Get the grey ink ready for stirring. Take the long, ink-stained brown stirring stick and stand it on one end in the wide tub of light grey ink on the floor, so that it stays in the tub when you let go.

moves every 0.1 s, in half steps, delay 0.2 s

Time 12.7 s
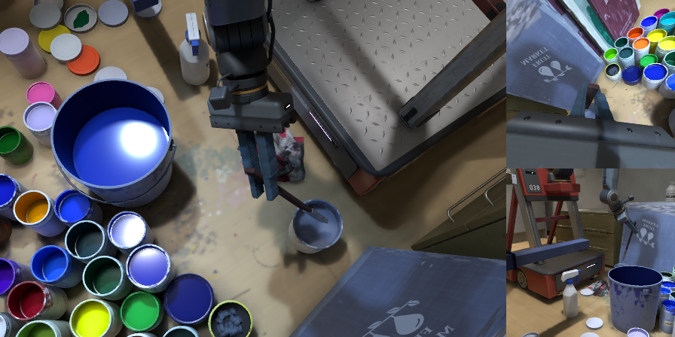C572 R522700299520568430419552527017e508546350

R500500500
hold
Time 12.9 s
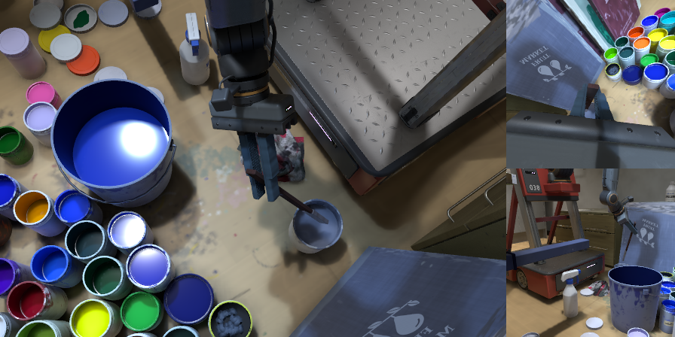C572 R522700299520568430419552527017e508546350

R503510500
R506524501
R508544501500498500500
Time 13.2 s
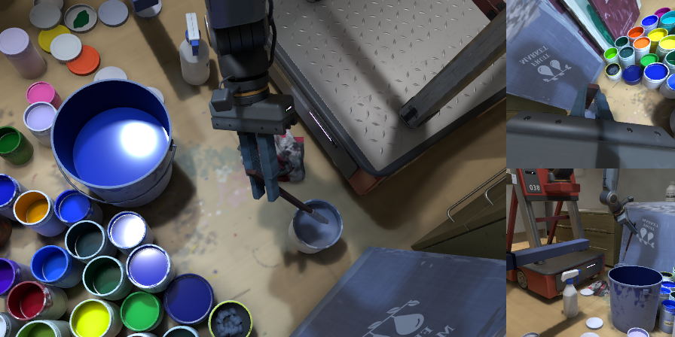C572 R522701299520568430419552527017e507547349

R510562500
R513574501
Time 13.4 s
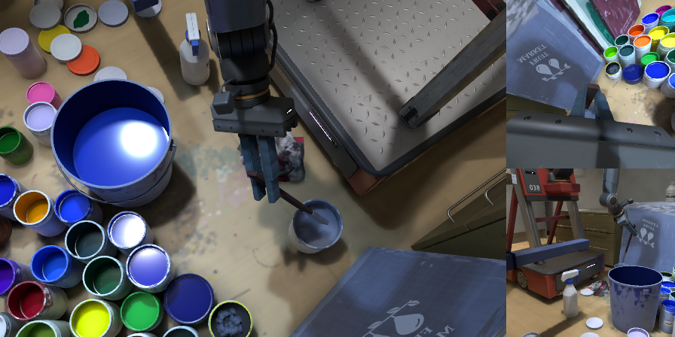C572 R523706299521568430419552527017e505552348

R516576501
R516570501
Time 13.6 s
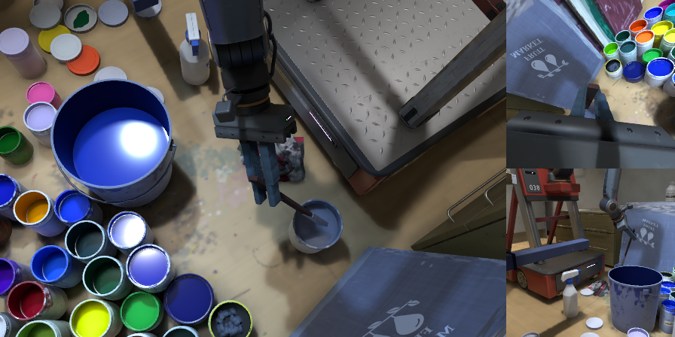C572 R524714299521568430419552526017e502560345

R513564501
R510556500
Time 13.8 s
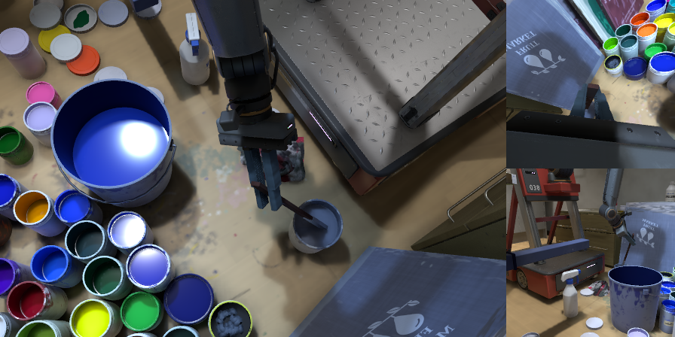C572 R526722299521568430419552526017e499569342

R510550500
R510542500
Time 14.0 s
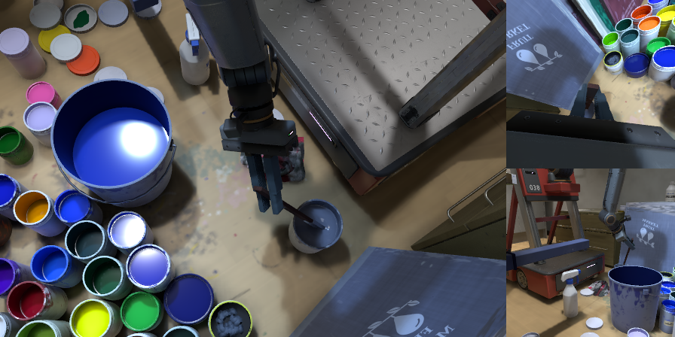C572 R527728299521568430419552526017e498575340

R510534500
R507526500
